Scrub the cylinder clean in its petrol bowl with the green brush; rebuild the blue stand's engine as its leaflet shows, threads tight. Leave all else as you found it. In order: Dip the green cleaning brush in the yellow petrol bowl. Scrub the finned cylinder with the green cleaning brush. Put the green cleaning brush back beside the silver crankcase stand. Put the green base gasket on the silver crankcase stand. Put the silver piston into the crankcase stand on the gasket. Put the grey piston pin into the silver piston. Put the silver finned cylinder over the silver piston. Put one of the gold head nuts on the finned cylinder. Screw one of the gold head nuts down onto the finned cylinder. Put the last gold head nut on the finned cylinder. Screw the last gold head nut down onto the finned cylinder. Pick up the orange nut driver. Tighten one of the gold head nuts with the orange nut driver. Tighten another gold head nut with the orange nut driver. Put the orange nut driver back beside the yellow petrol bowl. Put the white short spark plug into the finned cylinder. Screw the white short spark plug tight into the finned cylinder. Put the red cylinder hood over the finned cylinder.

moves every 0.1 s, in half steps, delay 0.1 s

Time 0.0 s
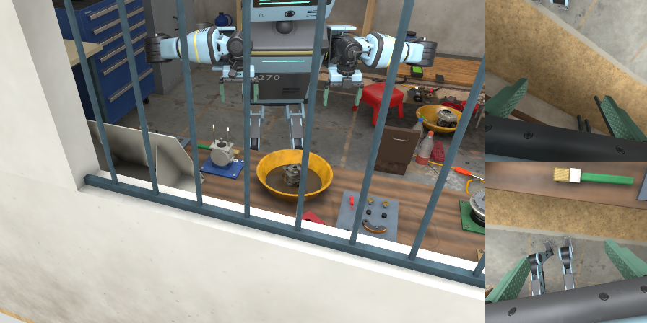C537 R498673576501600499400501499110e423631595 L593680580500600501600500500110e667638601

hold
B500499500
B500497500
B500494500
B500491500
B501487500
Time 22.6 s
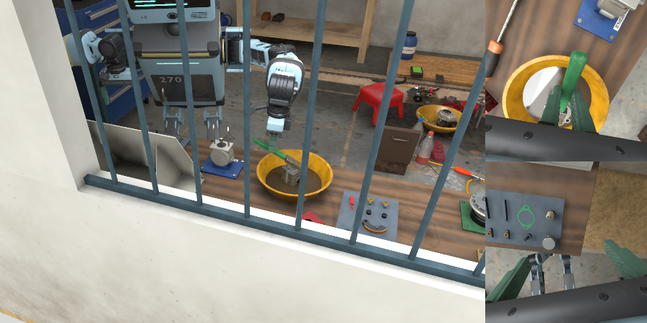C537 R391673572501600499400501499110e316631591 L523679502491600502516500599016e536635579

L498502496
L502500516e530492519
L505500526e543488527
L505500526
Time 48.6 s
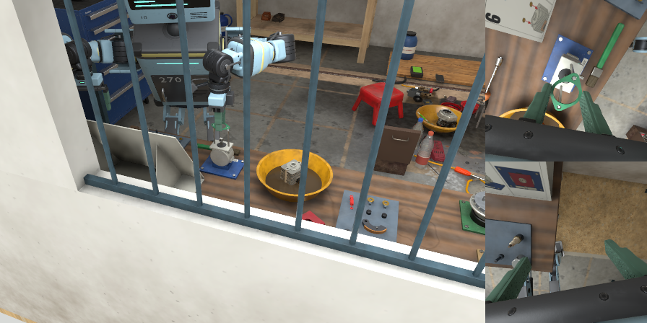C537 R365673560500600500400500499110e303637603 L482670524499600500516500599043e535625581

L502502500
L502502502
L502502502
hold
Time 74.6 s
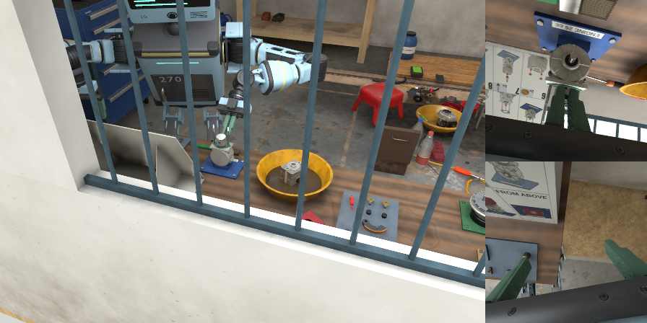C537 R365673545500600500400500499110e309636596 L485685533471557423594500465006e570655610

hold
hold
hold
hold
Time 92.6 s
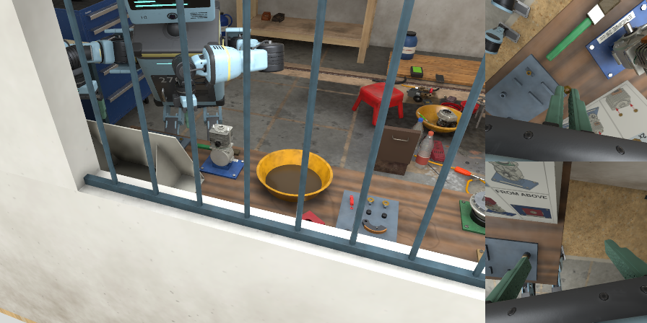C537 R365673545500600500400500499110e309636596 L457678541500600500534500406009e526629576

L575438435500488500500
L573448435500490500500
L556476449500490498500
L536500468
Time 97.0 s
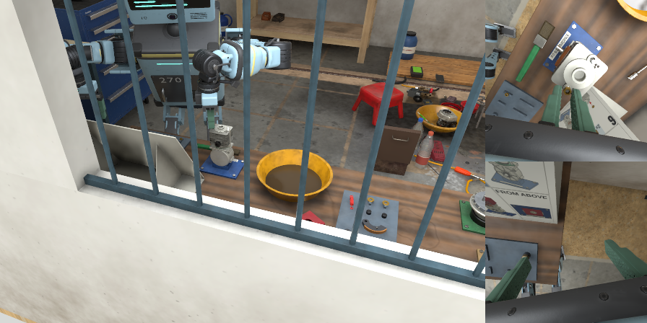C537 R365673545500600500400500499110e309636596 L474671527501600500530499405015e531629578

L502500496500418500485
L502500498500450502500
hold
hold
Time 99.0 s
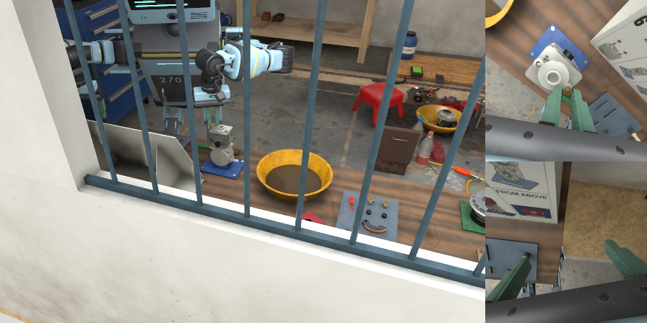C537 R365673545500600500400500499110e309636596 L475671528500600500402500482015e533633578

L496500498500406500500e496490500
L496500496500386500500
L495500495500384500500
L495502495500384500500e494490501
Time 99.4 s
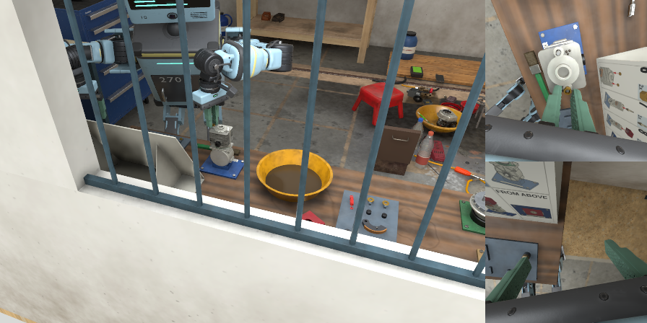C537 R365673545500600500400500499110e309636596 L475671528500600500436500423015e533632578

L497500494500382500500
L499498494500382500500e494484503
L501500494500384500500
L501500494500398500500
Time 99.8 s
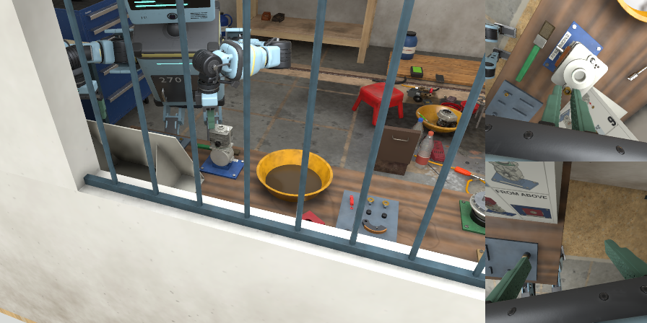C537 R365673545500600500400500499110e309636596 L474671527501600500529500404015e531629578

L502500496500416502485e498488502
L502498498500450500500
hold
hold
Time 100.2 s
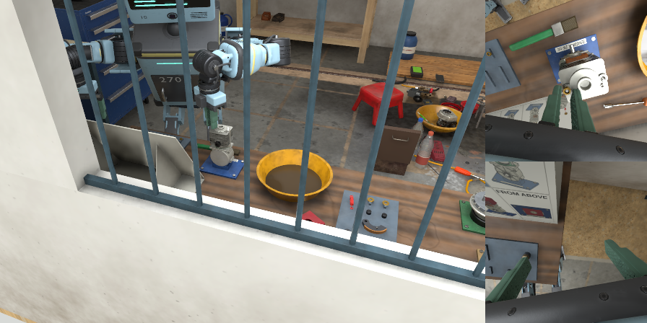C537 R365673545500600500400500499110e309636596 L475671526501600500565499424015e531627578

hold
hold
L500502500500508502500
L498502502500550500500
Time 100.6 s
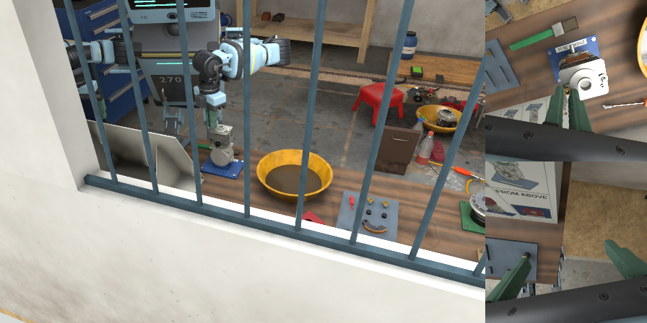C537 R365673545500600500400500499110e309636596 L475671526501600500564500423009e531627578

L496502504500594500500
L499502506500612500500e504512498
L499502506500616500500
L501500506500618500500e506512499
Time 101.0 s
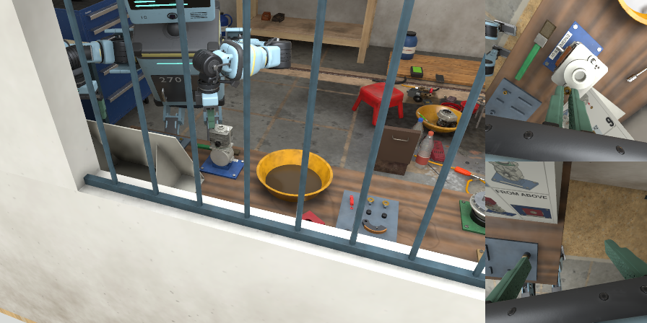C537 R365673545500600500400500499110e309636596 L474671527500600500489500401009e532630578

L503500506500616500500
L503500506500616500500e506506501
L505500505500616500500
L504500504500604500500
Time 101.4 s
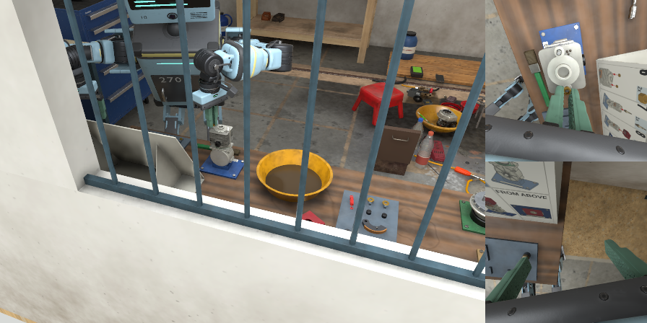C537 R365673545500600500400500499110e309636596 L475671528500600500422500437009e532632578

L504500504500582500510
L502500502500548500506
hold
hold
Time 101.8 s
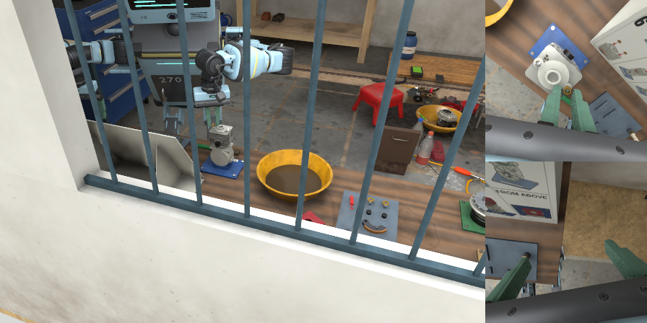C537 R365673545500600500400500499110e309636596 L475671529500600500402500483015e533634578

L500500500500492500500e500492502
L498500498500450500500e498488502
L496500498500406500500
L494500497500386500500
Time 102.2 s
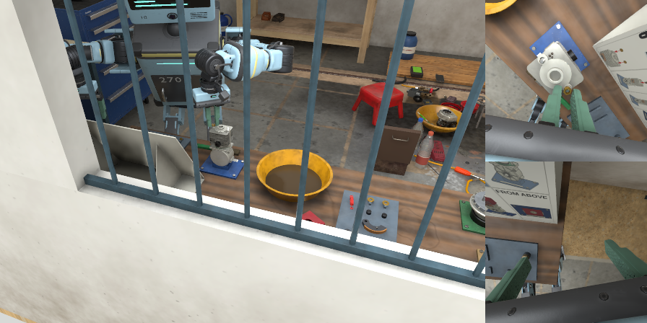C537 R365673545500600500400500499110e309636596 L475671528500600500414500449015e533633578

L495500495500384500500e494488501
L497500494500384500500
L497500494500382500500e494484503
L499500494500382500500
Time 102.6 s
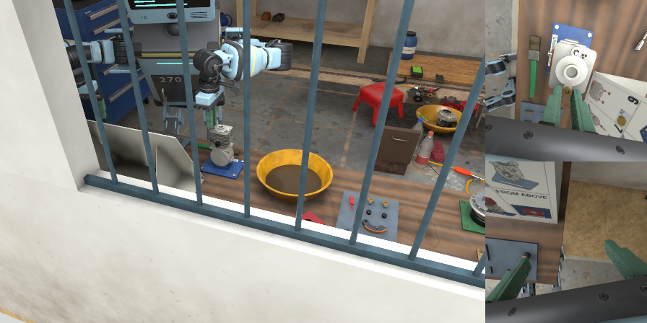C537 R365673545500600500400500499110e309636596 L474671527500600500486500401015e532630578

L499498494500384500500
L502500496500398502500e496488500
L502500496500418500485
L502500498500452500500
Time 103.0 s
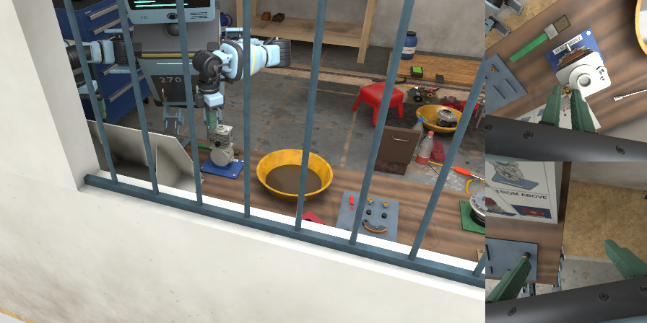C537 R365673545500600500400500499110e309636596 L474671526501600500559499419011e531628578

hold
hold
L500502502500508500500
L498502504500548500500
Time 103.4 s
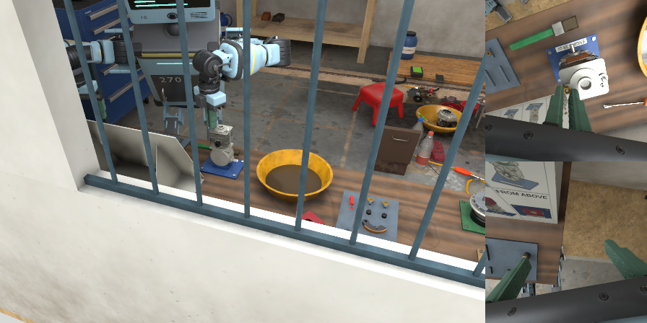C537 R365673545500600500400500499110e309636596 L474671526501600500564499423009e531628578

L499502506500594500500e504512498
L499502506500614500500
L501502508500618500500e506510499
L501502508500618498500e504506500
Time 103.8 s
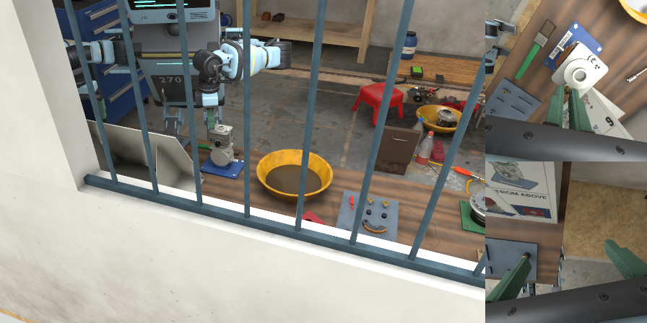C537 R365673545500600500400500499110e309636596 L474671527500600500490500401009e532630578

L503502506500618498500e504508500
L505502505500620500500
L505502505500616500500
L506502503500604500500e506506501
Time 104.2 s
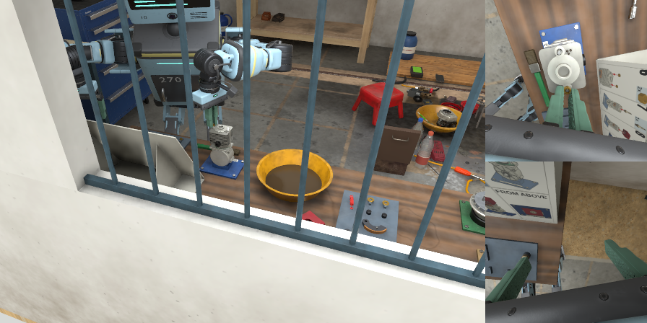C537 R365673545500600500400500499110e309636596 L475671528500600500423500437009e532632578

L504500502500584500500
L504500502500550500500
hold
hold
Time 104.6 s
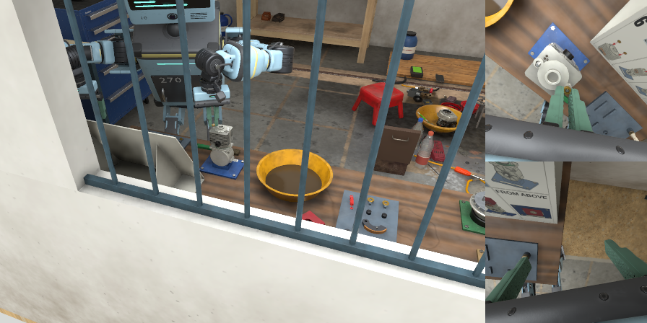C537 R365673545500600500400500499110e309636596 L475671529500600500401500483009e533633578

hold
L500500500500500500510
L500500500500500500506
hold
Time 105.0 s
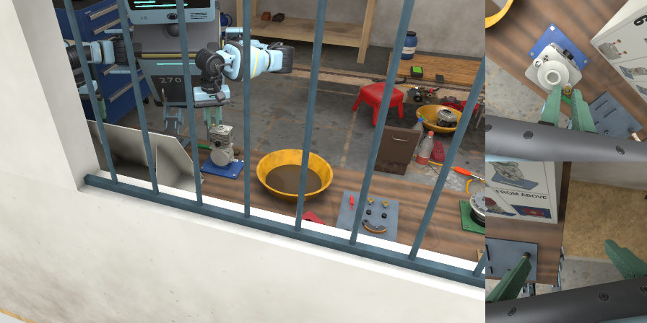C537 R365673545500600500400500499110e309636596 L475671529500600500401500483015e533633578

hold
L498500500500472500500
L496500498500426500500
L496500496500394500500e494486501
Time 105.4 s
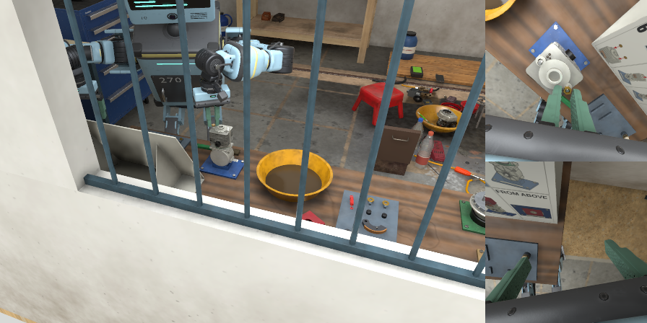C537 R365673545500600500400500499110e309636596 L475671528500600500409500458015e533633578

L496500496500384500500
L495500495500382500500
L497502494500384500500e492488499
L499500494500382500500
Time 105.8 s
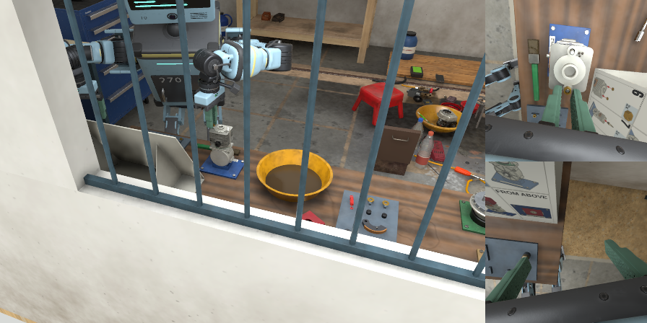C537 R365673545500600500400500499110e309636596 L474671528500600500465500406015e532631578

L499498494500384500500
L499500494500392502500e494486501
L502500496500404502500
L504500498500432500485
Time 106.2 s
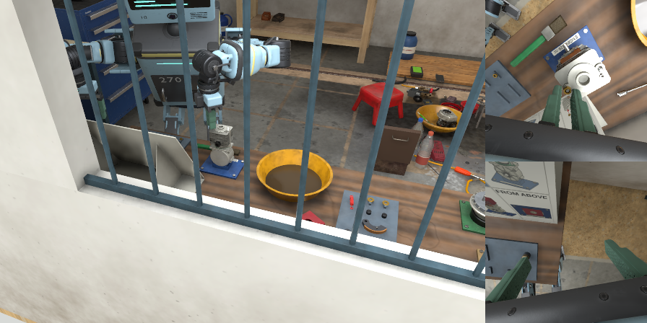C537 R365673545500600500400500499110e309636596 L474671526500600500546500411015e531629578

L502502498500468500500
hold
hold
L498500502500528500500
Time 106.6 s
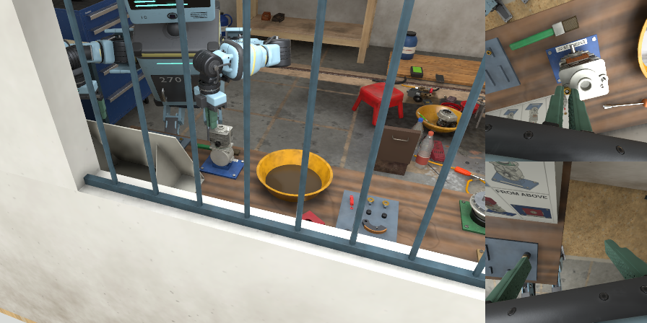C537 R365673545500600500400500499110e309636596 L475671526500600500565500424009e531628578

L498500504500576500500
L497500506500606500500e502508498
L499500506500614498500
L499500506500618500500e504508500
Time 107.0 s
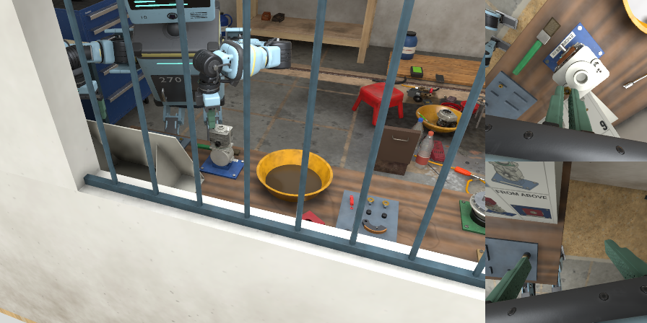C537 R365673545500600500400500499110e309636596 L474671527501600500500500400009e531630578

L501500506500616500500
L503500506500618500500
L505500505500618500500e506506501
L505500505500610500500
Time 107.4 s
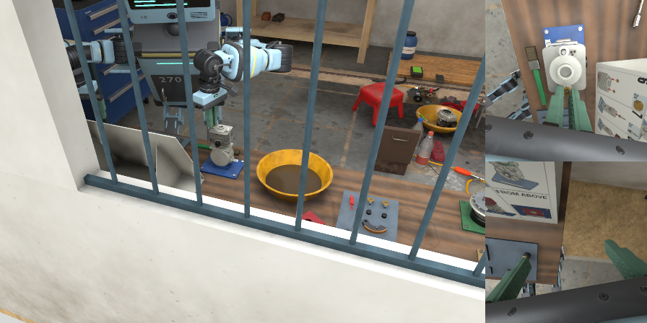C537 R365673545500600500400500499110e309636596 L475671528500600500430500429009e532632577

L504500504500596500500
L504500504500568500510
L502500502500530500506
hold
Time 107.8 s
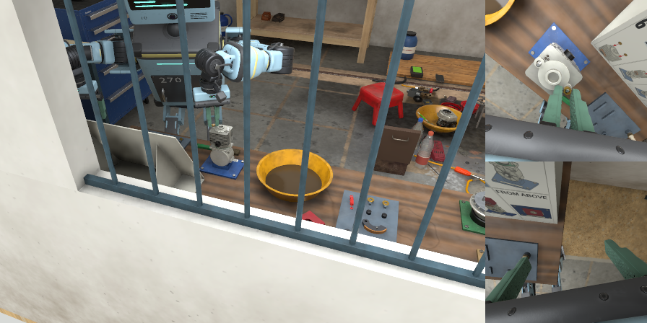C537 R365673545500600500400500499110e309636596 L475671529500600500402500483015e533634578

L500500500500500500500
L498500498500474500500
L496500498500426500500e496490500
L494500497500394500500
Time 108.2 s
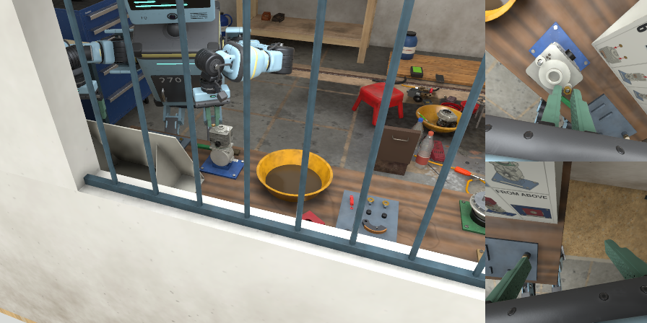C537 R365673545500600500400500499110e309636596 L475671528500600500405500468015e533634578

L496500496500382500500e494486501
L497500494500382500500
L497498494500382500500e494484503
L497500494500384500500
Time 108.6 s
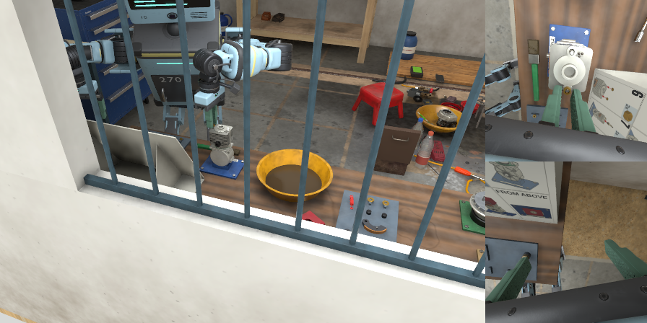C537 R365673545500600500400500499110e309636596 L474671527501600500475500403015e532630578

L499500494500382500500
L501500494500390502500e498490502
L502500496500406502500
L502500498500434500485
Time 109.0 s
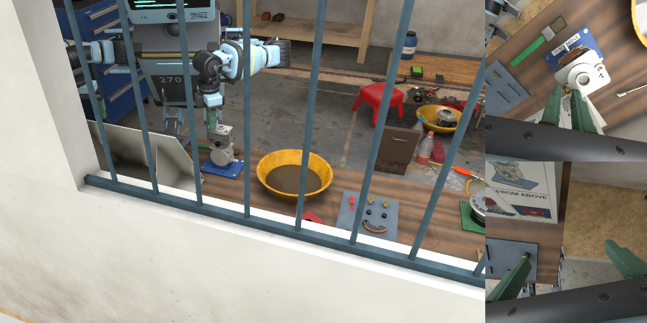C537 R365673545500600500400500499110e309636596 L474671526500600500553500415015e531628578

L502500498500468500500
L500500500
hold
L498500502500528500500
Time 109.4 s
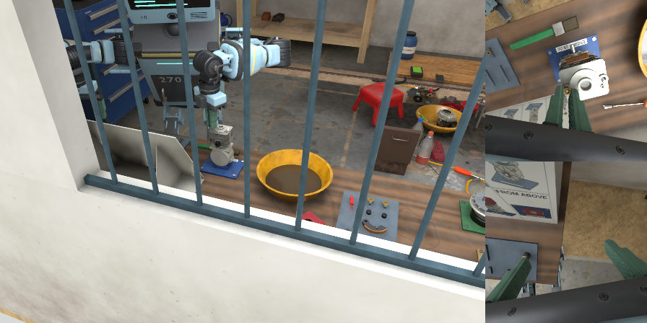C537 R365673545500600500400500499110e309636596 L475671526500600500565500424009e531628578

L498500504500574500500e502504500
L499500506500606500500
L499500506500616498500
L501500506500618498500e504508500
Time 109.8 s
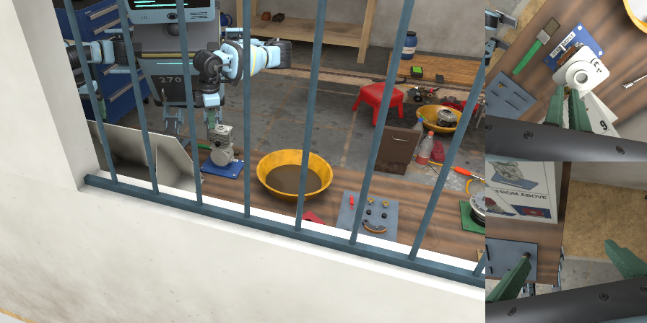C537 R365673545500600500400500499110e309636596 L474671527500600500500500400009e531630578

L501500506500618500500
L503500506500616500500
L505500505500616500500e506506501
L504500504500608500500
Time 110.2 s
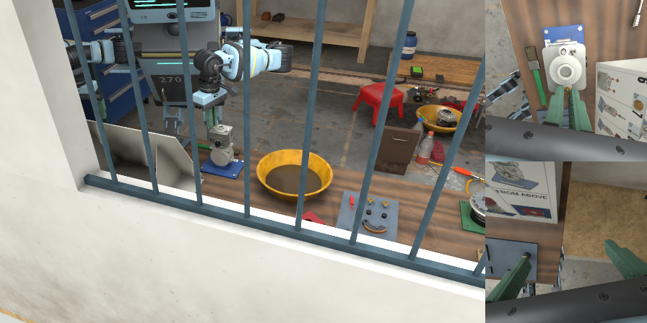C537 R365673545500600500400500499110e309636596 L475671528500600500430500429009e532632577

L504500504500594500500
L504500502500568500510
L502500502500532500506
hold
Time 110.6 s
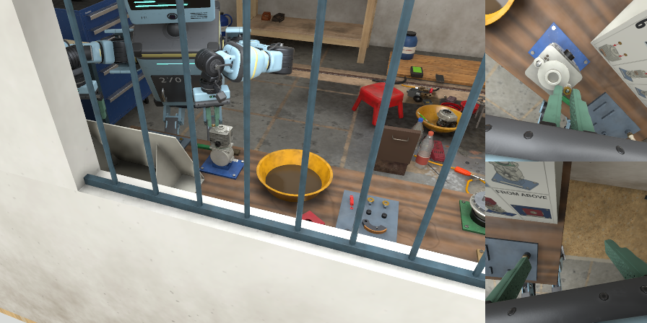C537 R365673545500600500400500499110e309636596 L475671529500600500401500483018e533634578

L500500500
L498500498500472500500e499474506
L496500498500426500500
L494498497500394500500e495478505
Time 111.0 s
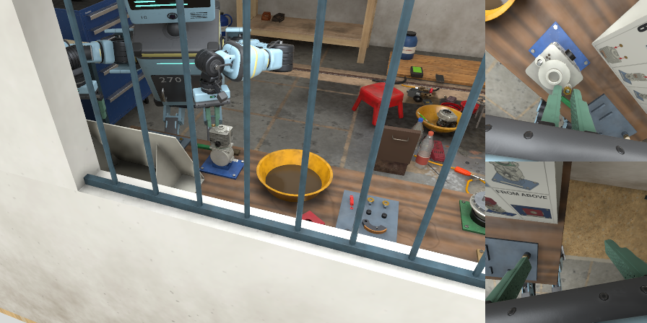C537 R365673545500600500400500499110e309636596 L475671528500600500405500468015e533632578

L494500497500384500500
L495498495500382500500e494486503
L497500494500382500500
L499500494500382500500e494484503
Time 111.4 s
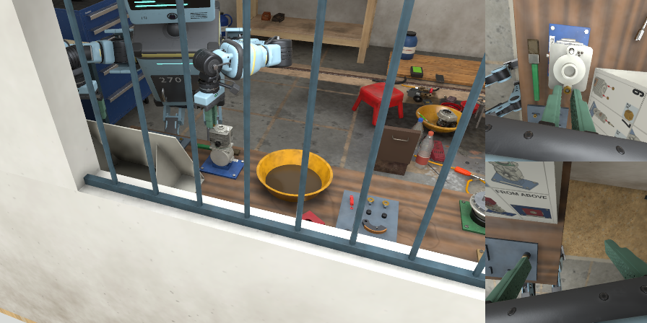C537 R365673545500600500400500499110e309636596 L474671528500600500464500407015e532628579

L499502494500382500500
L501500494500390500500e494486503
L502500496500404500500
L502498496500432502485
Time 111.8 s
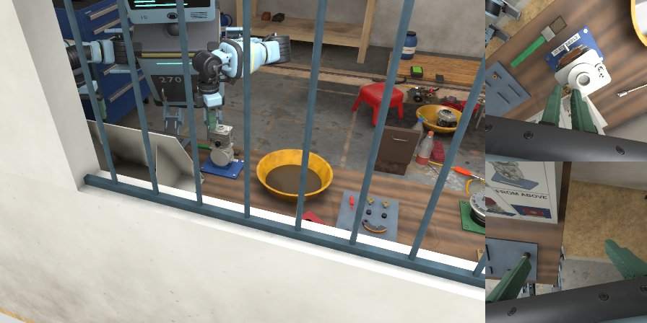C537 R365673545500600500400500499110e309636596 L474671526501600500546500411015e530625579

L502498498500470502500
hold
L500500502
L498500502500528500500
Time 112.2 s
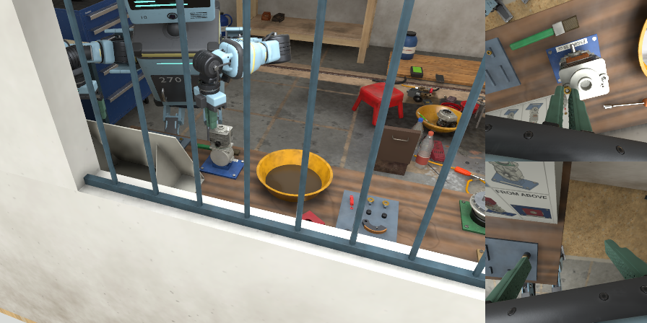C537 R365673545500600500400500499110e309636596 L474671526500600500565500424009e530625579

L498500504500574500500e502504500
L499500506500606500500
L499500508500614498500e504512498
L501500508500618498500e506510499
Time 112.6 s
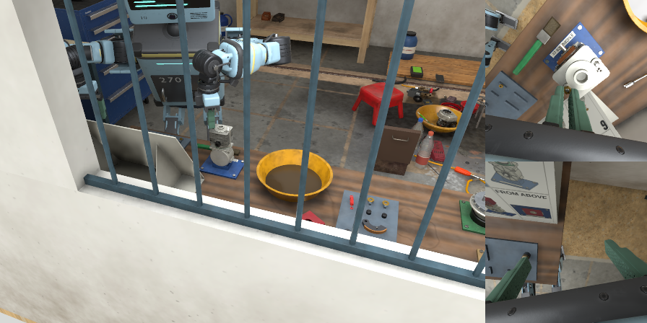C537 R365673545500600500400500499110e309636596 L474671527500600500500500400009e531627579

L503500506500616500500e506508499
L505500505500616500500
L505500505500616500500
L506500503500610500500e506510499
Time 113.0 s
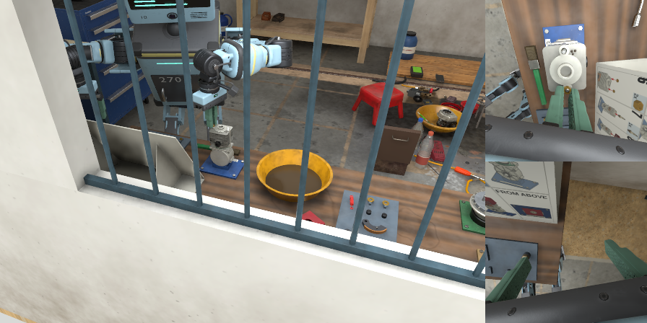C537 R365673545500600500400500499110e309636596 L475671528500600500422500437009e533630578

L504500502500596500500
L504500502500568500500
L502500500500530500500
L500500500500508500500
